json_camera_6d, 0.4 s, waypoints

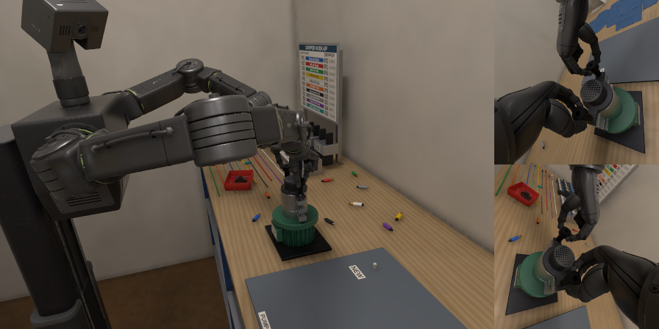R 142 44 881, 10 93 35, 45 -36 82, 20, tips 13 24 104, 21 56 105, 5 56 105, -8 34 51, -17 33 46. L 118 6 982, 7 92 39, -85 -15 51, 20, tips 11 -24 104, 20 -57 105, 5 -56 104, -8 -34 51, -17 -33 46. Base. Camera 604, -9 -92 -37
{"right": {"position": [0.142, 0.044, 0.881], "rotation": [-0.889, -0.079, 0.450, 0.447, -0.356, 0.821], "gripper": 0.020, "thumb": [0.013, 0.024, 0.104], "index": [0.021, 0.056, 0.105], "middle": [0.005, 0.056, 0.105], "ring": [-0.008, 0.034, 0.051], "little": [-0.017, 0.033, 0.046]}, "left": {"position": [0.118, 0.006, 0.982], "rotation": [-0.525, 0.364, -0.769, -0.848, -0.146, 0.509], "gripper": 0.020, "thumb": [0.011, -0.024, 0.104], "index": [0.020, -0.057, 0.105], "middle": [0.005, -0.056, 0.104], "ring": [-0.008, -0.034, 0.051], "little": [-0.017, -0.033, 0.046]}, "base": [0.000, 0.000, 0.000]}

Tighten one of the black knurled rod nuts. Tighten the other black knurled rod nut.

{"right": {"position": [0.142, 0.043, 0.881], "rotation": [-0.111, -0.362, 0.926, 0.990, -0.122, 0.071], "gripper": 0.005, "thumb": [0.015, 0.044, 0.097], "index": [0.018, 0.047, 0.102], "middle": [0.005, 0.047, 0.101], "ring": [-0.009, 0.034, 0.049], "little": [-0.017, 0.033, 0.044]}, "left": {"position": [0.119, 0.006, 0.981], "rotation": [-0.996, 0.092, 0.019, -0.017, -0.376, 0.927], "gripper": 0.005, "thumb": [0.015, -0.045, 0.096], "index": [0.019, -0.044, 0.102], "middle": [0.005, -0.047, 0.101], "ring": [-0.008, -0.034, 0.049], "little": [-0.017, -0.033, 0.044]}, "base": [0.000, 0.000, 0.000]}
